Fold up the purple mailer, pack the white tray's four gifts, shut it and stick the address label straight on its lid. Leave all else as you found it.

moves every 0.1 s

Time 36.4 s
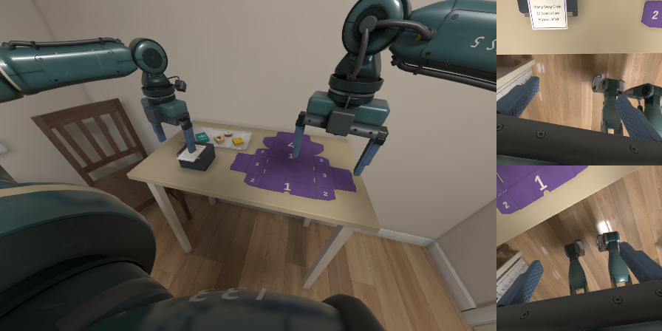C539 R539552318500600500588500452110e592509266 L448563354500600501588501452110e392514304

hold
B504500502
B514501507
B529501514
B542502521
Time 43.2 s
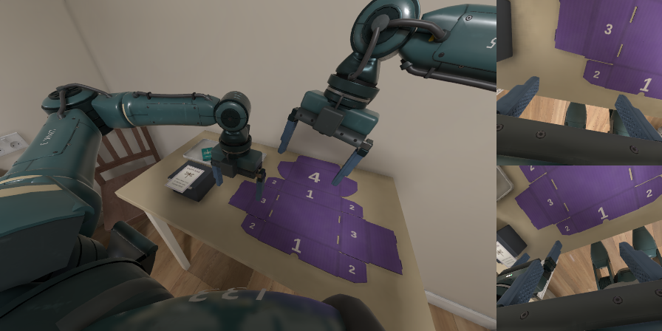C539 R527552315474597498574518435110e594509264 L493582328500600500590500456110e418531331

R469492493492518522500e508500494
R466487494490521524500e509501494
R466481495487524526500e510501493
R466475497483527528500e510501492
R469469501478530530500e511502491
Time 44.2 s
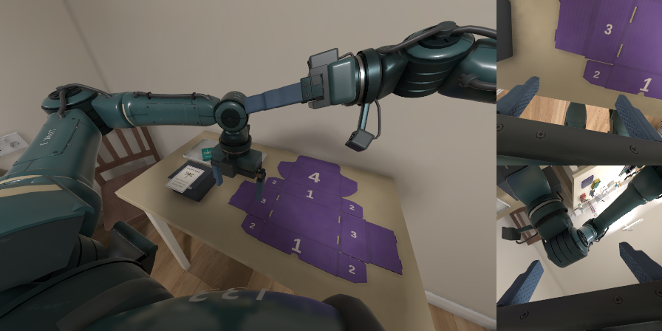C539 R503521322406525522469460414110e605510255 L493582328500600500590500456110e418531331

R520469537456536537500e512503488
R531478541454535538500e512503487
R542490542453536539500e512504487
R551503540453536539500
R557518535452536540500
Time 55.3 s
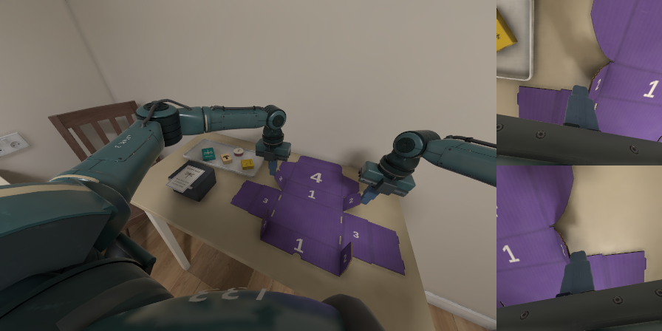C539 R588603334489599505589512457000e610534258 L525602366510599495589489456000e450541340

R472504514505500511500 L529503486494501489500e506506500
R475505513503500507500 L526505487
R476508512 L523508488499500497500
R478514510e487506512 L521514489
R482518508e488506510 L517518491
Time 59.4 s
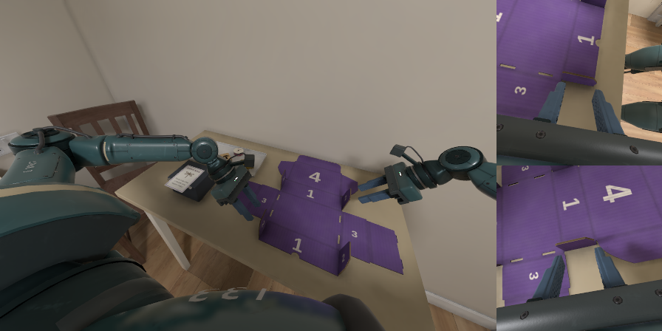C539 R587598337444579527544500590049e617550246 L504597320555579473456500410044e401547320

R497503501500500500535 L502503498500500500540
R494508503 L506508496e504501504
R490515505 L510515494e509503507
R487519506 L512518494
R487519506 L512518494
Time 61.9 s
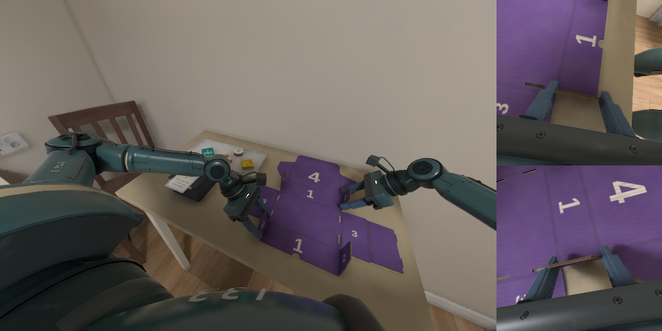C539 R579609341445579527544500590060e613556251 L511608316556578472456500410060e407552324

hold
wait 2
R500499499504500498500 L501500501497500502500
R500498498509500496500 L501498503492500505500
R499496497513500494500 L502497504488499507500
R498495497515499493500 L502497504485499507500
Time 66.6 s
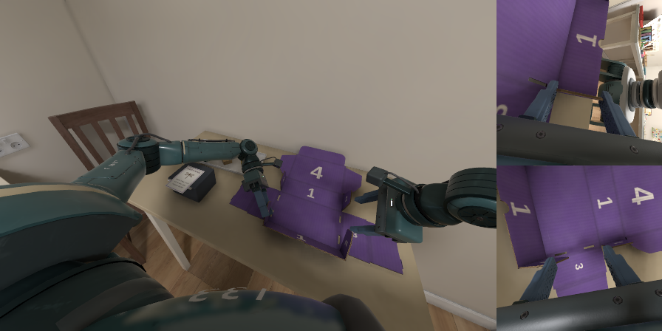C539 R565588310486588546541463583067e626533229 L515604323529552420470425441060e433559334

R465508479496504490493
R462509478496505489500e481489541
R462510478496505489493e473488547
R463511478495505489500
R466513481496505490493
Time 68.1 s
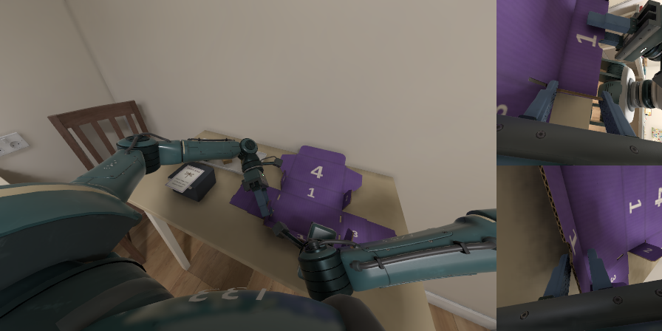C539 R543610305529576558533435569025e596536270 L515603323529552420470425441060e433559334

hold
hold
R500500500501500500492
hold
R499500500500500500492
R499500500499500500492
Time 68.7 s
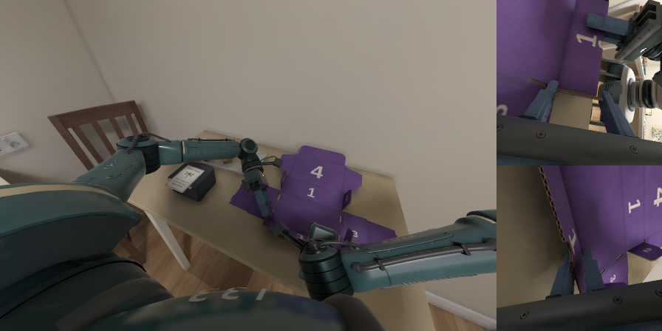C539 R543610305529576558533435568014e596536270 L515603323529552420470425441060e433558335

hold
R500500501500500500497
hold
R500500500500500500497
hold
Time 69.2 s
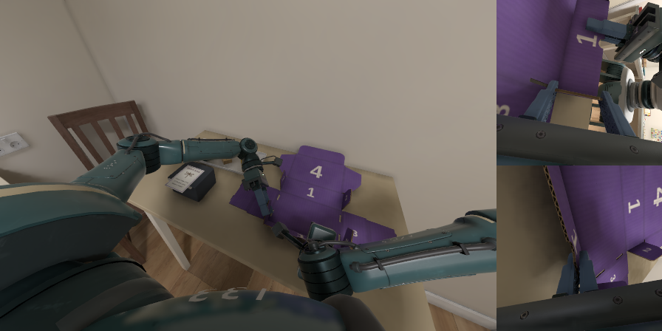C539 R543609305529575559533434568003e596536270 L515603323530551420471425441060e433559335

hold
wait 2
L501502498500500501510
L502502500
L500497506
L496491514
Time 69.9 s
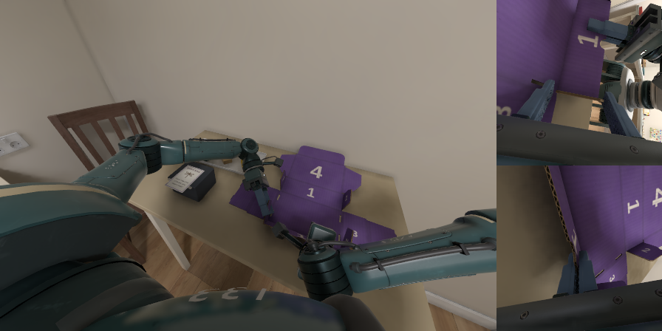C539 R543609305529575559532434568003e595536270 L515603324529552419471424441070e434558335

L494488519
R501501500498500502500 L494489519502501500500
R501500501492500504500 L499492522510503502500e508485505
R502499503487501507500 L505495527519505504500e514479507
R503499503484501508500 L507497529524507505500e516478507
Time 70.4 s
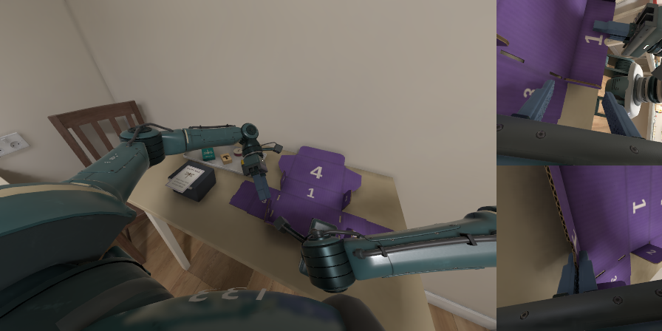C539 R544609305526582551536443574003e598535268 L514598335525563427471433432070e437553337

R503498503483500509500 L507497529525507505500e516480506
R502499504483500509500 L507498530525507504500e515480505
R502499504484500508500 L508499530525507504500
R502499504484500508500 L509502529524507505500
R503499504484500509500 L511504529524507505500
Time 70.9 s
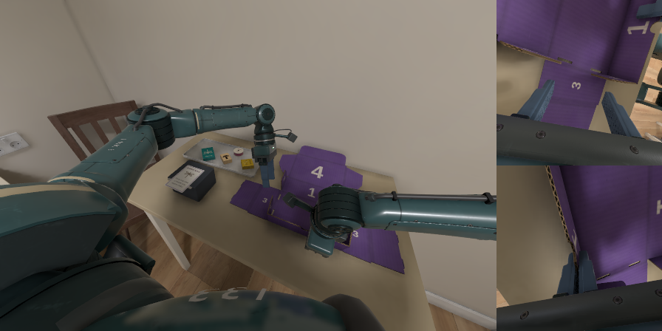C539 R545608307513596524542473587003e603532264 L518597351510591460465466413070e445542339

R502500504484500509500 L513507528524507505500
R502501504484500508500 L513509527524507504500
R501500504486500507500 L511509523521506504500
R501500503490500506500 L509506518516504503500
R500501501494500504500 L506503510509502501500
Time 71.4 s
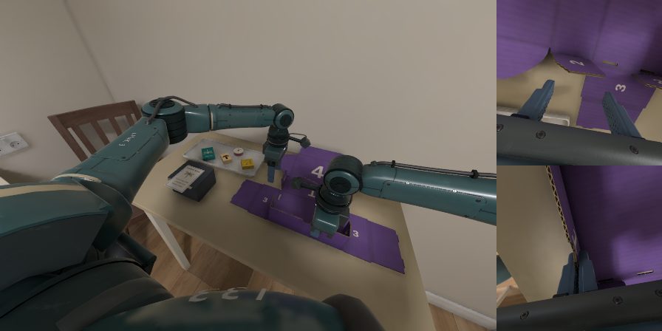C539 R545607309500600498544502590003e603536264 L524601364501600497456498410070e454539339

R500501500 L502501503503501500500
L500500500
hold
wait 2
L500501499
hold
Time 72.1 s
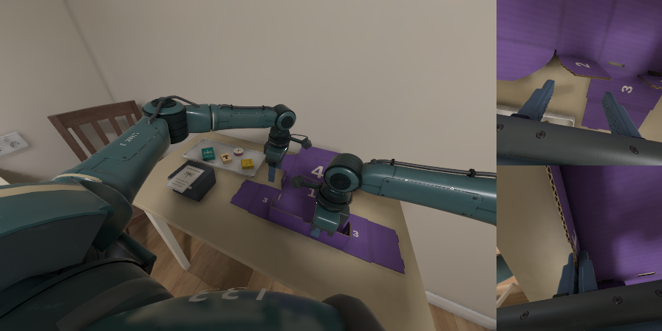C539 R546607309499600497544504590003e603536264 L525601365501600500456500410070e454539339

hold
hold
L502502500500500500516
L504505499
L507507498
L510507497
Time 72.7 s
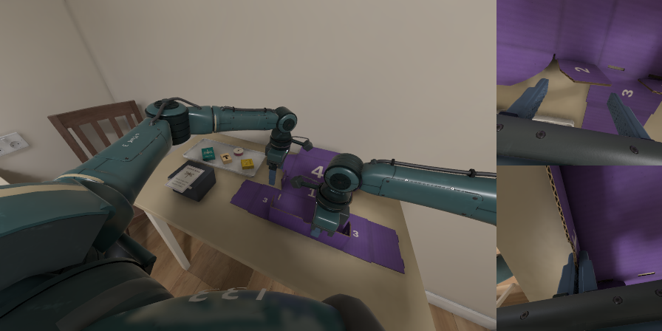C539 R546607309499600497544503590003e603536264 L526603364501600500455500410086e456540339

L513506495e513498500
L514505492e513498499
L510503491e506500499
L504502489
L498497487
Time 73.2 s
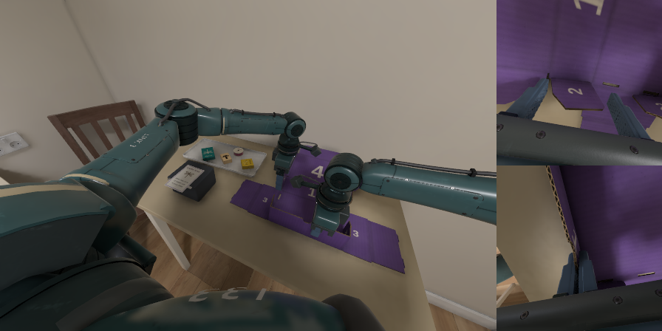C539 R546607309499600497544504590003e603536264 L531605360501600500455500410086e460540339

L494492486
L492488484
L491489483
L491491481
L490493480
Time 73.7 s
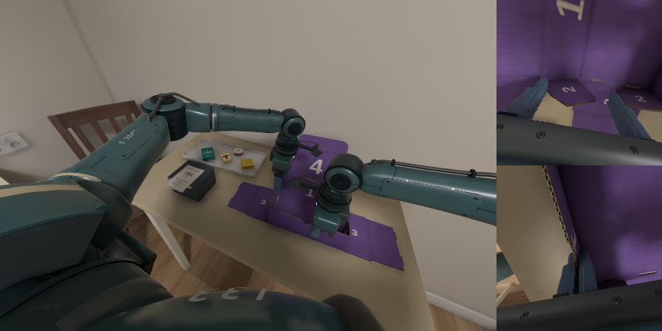C539 R545607309498600496542504591003e603536264 L528599353502600502456503410087e454536339

L489496479
L489499479
L489503477
L489506478
L490509481
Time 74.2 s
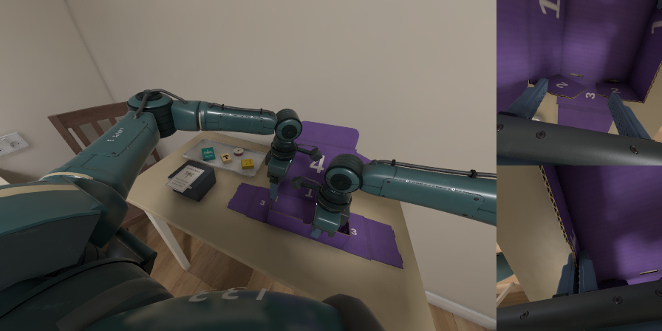C539 R545607309498600496542504591003e604537264 L524596343502600503456504411086e448535339

L491510485496500502500
L494510491
hold
hold
R501500503500502500540 L498510499497500502473
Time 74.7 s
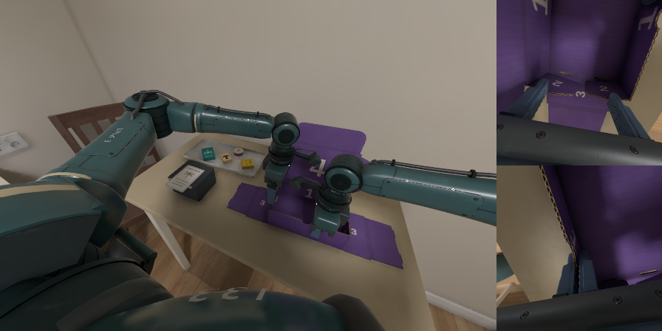C539 R545607309498600497542504591003e604537264 L522596340502600503455503411086e446535340

R501499503500502500540 L498512499e501500500
R501489503501502499540e500491499 Le502502501
R502478501501502499533e501483498 L498510500
R507470500502505499500
R514469497502509499500
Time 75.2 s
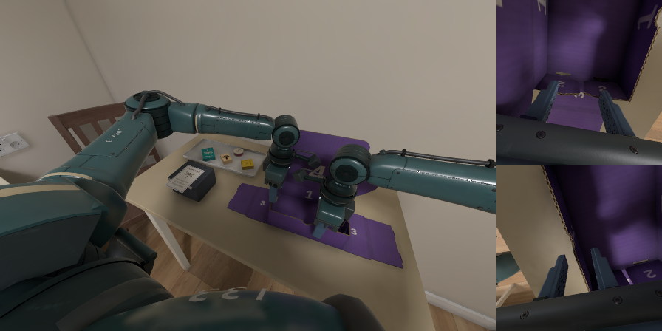C539 R547600309499600499546501589039e605531263 L522598339501600501455502411059e447535339

R525478495501517499500
R534491492500523500500
R540498491500526500500
R540499491499526500500e521497472
R539499491499527500500e518496473
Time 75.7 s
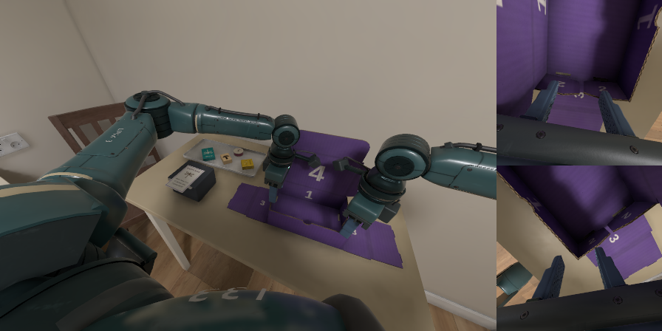C539 R564593305500600500577500564045e615528250 L522598339501600501455502411059e447535339

R539500491500527500500e517497472
R539502492500526500500
R539505493499526500500
R539507494499526500500
R539509496500526500500
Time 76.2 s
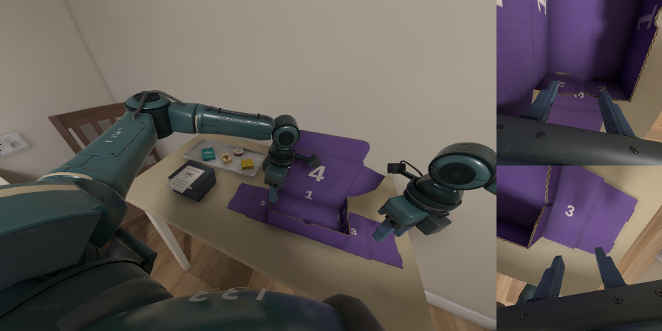C539 R585595300499600500598501519045e623529236 L522598339501600501455502411059e447535339

R538511497500526499500
R538512497499527499500
R539513497499527500500e505504486
R538513497500525500500e505504485
R532510498500521500500e504505488
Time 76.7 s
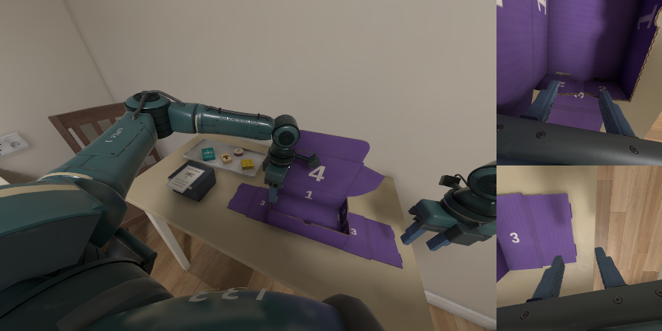C539 R605601298500600500596500471045e626532227 L522598339501600501455502411059e447535339

R524508498500517500500e502502493
R514505499500510500500e501501496
hold
hold
hold
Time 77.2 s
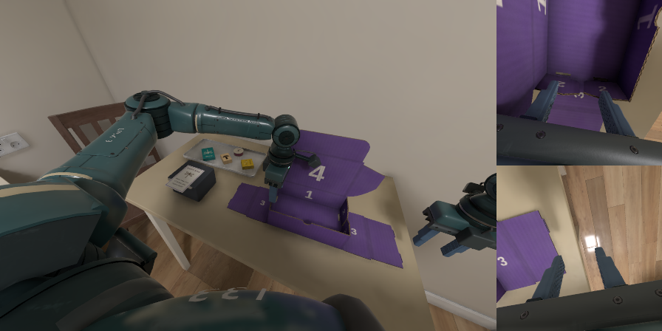C539 R612603297499600500590501456045e627533225 L522598339501600501455502411059e447535339

hold
hold
R499500502
hold
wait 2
R501509504500498500500
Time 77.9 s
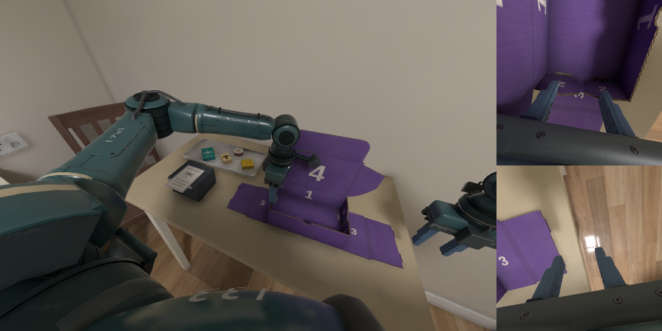C539 R612602298499600500590501456045e627533225 L522598339501600501455502411059e447535339

R502518508500496500500
R503526510500495500500
R502527510500495500500
R500522507
R499513503500499499500
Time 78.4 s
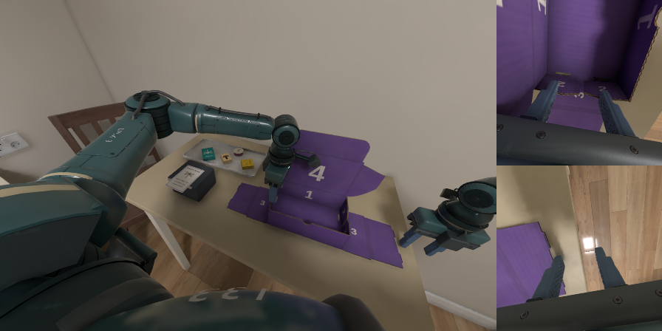C539 R612614302499600500593501463045e626538230 L522598339501600501455502411059e447535339

R497506502
R495502502
R493502503
R493501503
R495497502
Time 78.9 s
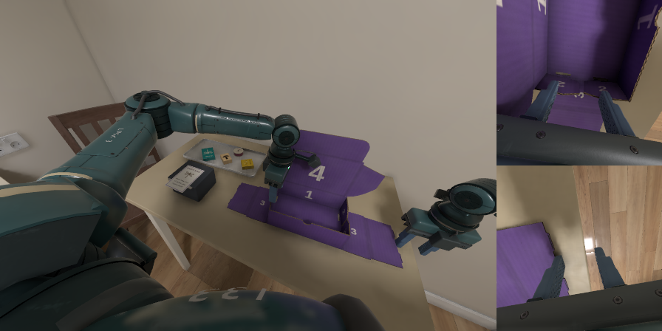C539 R611615303501600500593500463044e625538232 L522598339501600501455502411059e447535340

R496492502500500501500
R495486503502500504500
R493483504503500508500
R490483505505500513500e503496490
R486485507506500516500
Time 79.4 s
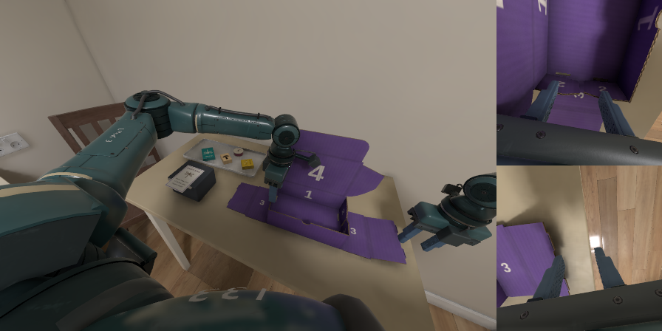C539 R609608303491600504592510463044e626537229 L522598340501600501455502411058e447535339

R483489508507500516500
R480495509506499515500
R479503509505499513500
R478507509504500511500
R481495508503500508500
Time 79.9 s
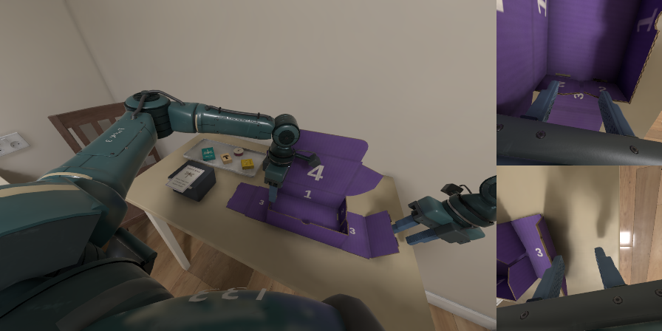C539 R600606307467594513587535465045e627540226 L522598340501600501455501410058e447535339

R481482508502500505500
R480477509501500503500
R476479510501500503500
R474483511
R472487512e495493515
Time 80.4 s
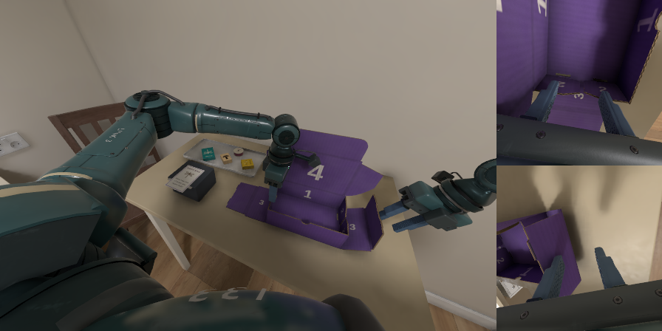C539 R589596311461591516584542466045e626538230 L522598340501600502455502410058e447535339

R471492513500500501500e494494517
R471497513e493495518
R471503512
R472507512500500499500
R475510511497500493500
